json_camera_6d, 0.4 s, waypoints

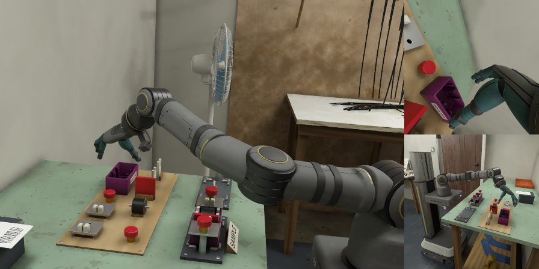R -211 56 1068, 0 68 73, -99 -9 9, 81, tips 13 -10 103, 18 88 105, 3 89 105. Base. Camera 485, 6 -95 -30
{"arm": {"position": [-0.211, 0.056, 1.068], "rotation": [-0.132, 0.727, -0.674, -0.991, -0.093, 0.093], "gripper": 0.081, "thumb": [0.013, -0.010, 0.103], "index": [0.018, 0.088, 0.105], "middle": [0.003, 0.089, 0.105]}, "base": [0.000, 0.000, 0.000]}

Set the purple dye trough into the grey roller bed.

{"arm": {"position": [-0.211, 0.093, 1.104], "rotation": [-0.131, 0.727, -0.674, -0.991, -0.093, 0.093], "gripper": 0.070, "thumb": [0.013, 0.000, 0.105], "index": [0.018, 0.081, 0.106], "middle": [0.003, 0.082, 0.105]}, "base": [0.000, 0.000, 0.000]}
